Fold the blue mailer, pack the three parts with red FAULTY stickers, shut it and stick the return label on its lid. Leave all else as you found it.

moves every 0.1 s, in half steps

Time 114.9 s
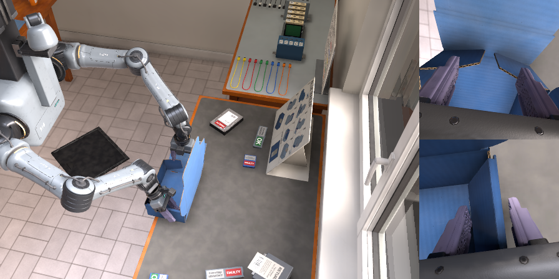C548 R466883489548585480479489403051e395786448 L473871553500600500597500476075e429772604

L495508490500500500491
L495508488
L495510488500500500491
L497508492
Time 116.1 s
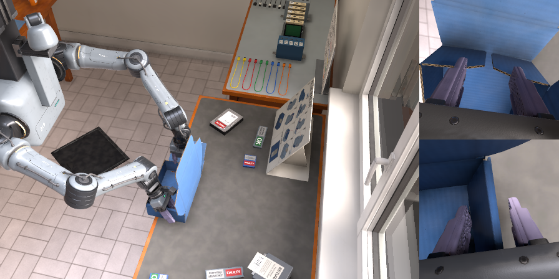C548 R466883486546584472477480405051e397786451 L473872550500600500597500476056e429773601

R501494490
hold
R498498499
hold
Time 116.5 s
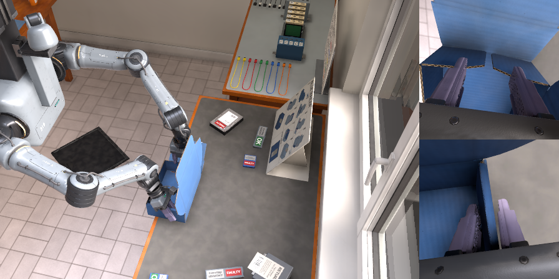C548 R466882486546584471477479405026e398786452 L473872550500600500597500476057e429773601

R498498499500500500474
hold
hold
hold
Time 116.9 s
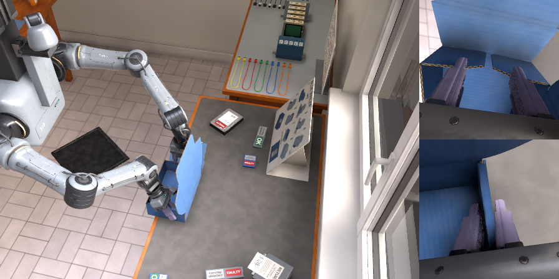C548 R466882486546584473477482404019e397785451 L473872550500600500597500476057e429773601

hold
R498500496
hold
hold
hold
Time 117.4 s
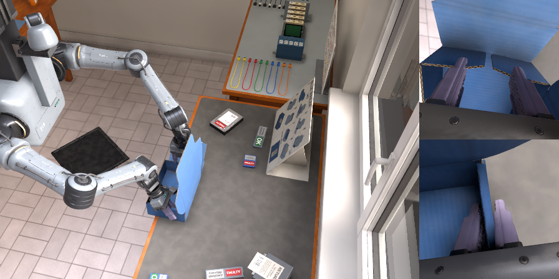C548 R466881486547584473477482404018e397785451 L473872550500600500597500476057e429773601

hold
R498510496493500502508
R498516496
R495520496
R495520496
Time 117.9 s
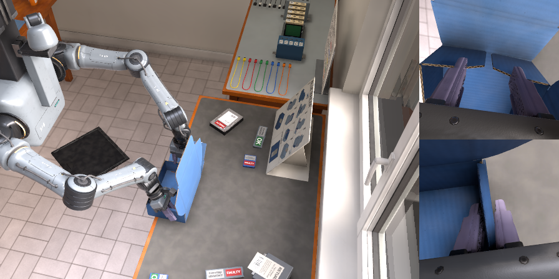C548 R466883486547584474477483404020e397786451 L473872549500600500597500476057e429773601

R497522497493502502508
R496528499
R496530499496500502508
R497534500
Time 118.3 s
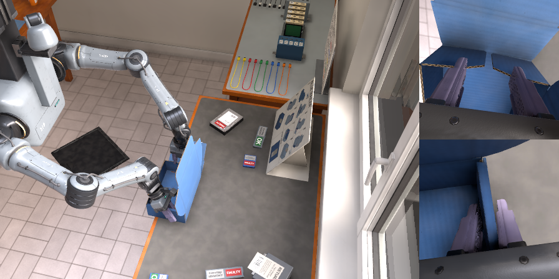C548 R466884485545585471477480405023e398787453 L473872549500600500597500476057e428773601

R497534500497498497508
R497534500
R500532500
R500530500
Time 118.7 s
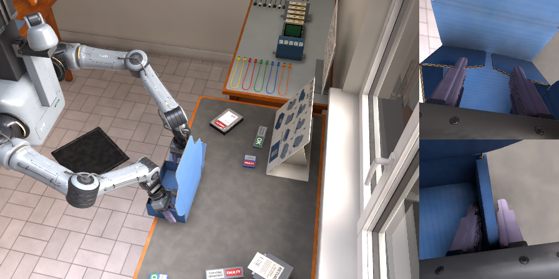C548 R466885485542586472477480405024e398788453 L473872549500600500597500476057e428773601

R500530500
hold
hold
hold
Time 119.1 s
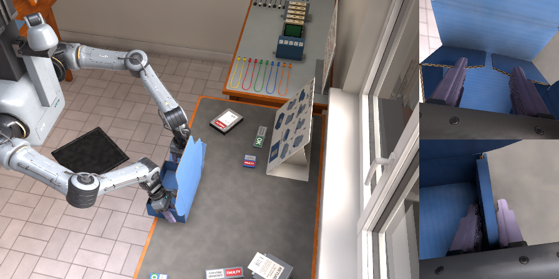C548 R466886485542586472477480405024e398788453 L473872549500600500597500476056e429773601

hold
hold
R500528500495498490521
hold
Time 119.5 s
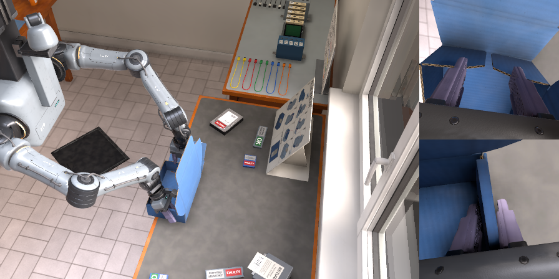C548 R466886485542586471477480405024e398788454 L473872549500600500597500476056e429773601

hold
hold
hold
hold
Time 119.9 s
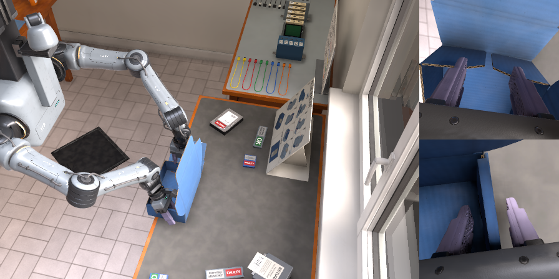C548 R466886486542586472478480405045e398788454 L473872549500600500597500476056e429773601

hold
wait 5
R501518498
R501512498498500487505
R500504500500500487500
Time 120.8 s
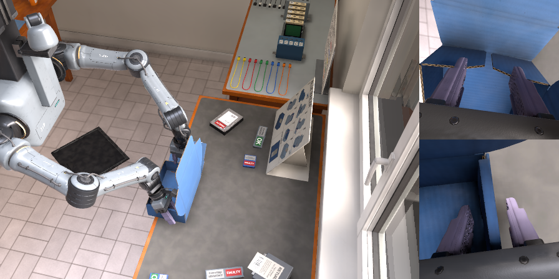C548 R466885486543586472478480404045e398787453 L473872549500600500597500476056e429773601

R500500500505502488500
R500496503509502489500
R499492504512500489500
R499494504509498492500
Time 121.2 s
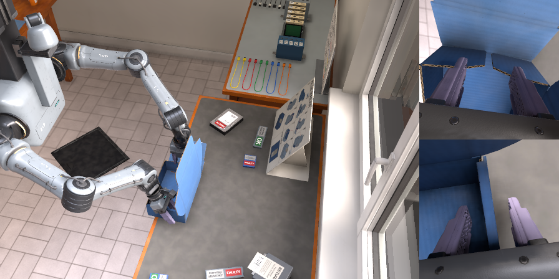C548 R466884486547585478477488403050e396787448 L473872550500600500597500476056e429773601

hold
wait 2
R498502499
hold
hold
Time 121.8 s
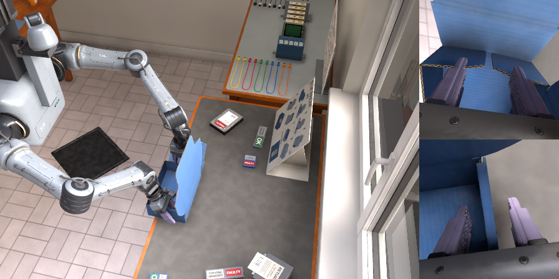C548 R466884486548585479477490403050e395786447 L473872550500600500597500476057e429773601

hold
R499502502511502496480e492492482
R499504502521502494460
R498504499515500497460
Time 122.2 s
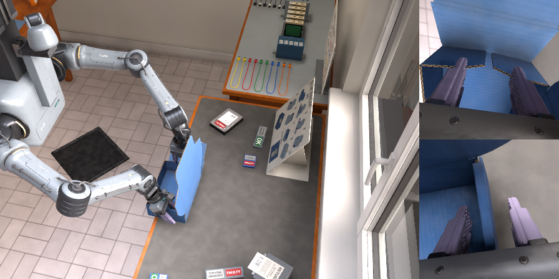C548 R466884486550585486476499403050e393786444 L473872550500600500597500476057e429773601

R498502499506498500460
hold
R499502502500500500461 L497508500
L497500500
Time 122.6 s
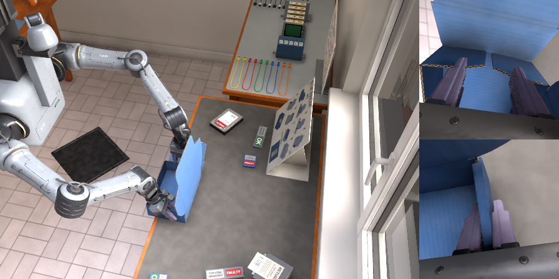C548 R466884487550586488476500403014e392786443 L473872550500600500597500476057e429773601

R498502499 L496490502500500500503
L499476507
L504468511
L503478508
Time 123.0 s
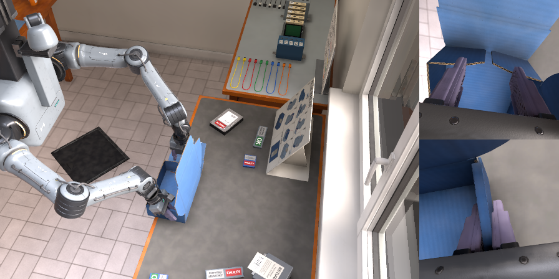C548 R466884487550586488476500403014e392786442 L473867551500600500597499476060e429770604

hold
hold
hold
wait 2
L511482536495522485460
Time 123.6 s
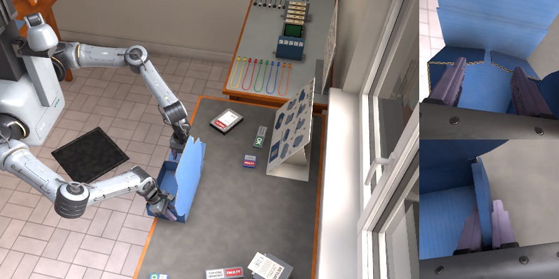C548 R466884486550586488477500403014e392786442 L473866552502600499597498474060e429770604

L525462569489544470460
L529454586484550463460
L524462579484552463500
L521474568484552463465
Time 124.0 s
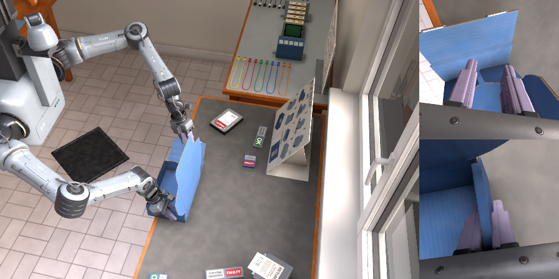C548 R466884487550586488477500403014e392786442 L479857569526595483575469442026e425762634

L522488561484550463500
L523504559484550463500
L522516554484552463500e448526595
L521526549486552461500e448542582
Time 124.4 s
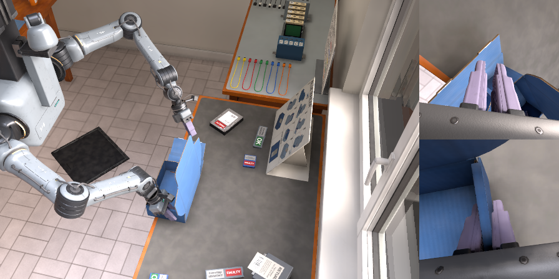C548 R466884487550586488477500403014e392786442 L484858581540582460536446424012e415765658

L519530548486552461500e453554567
L518534550486550464500
L517536544486546467500
L513548527488536474500
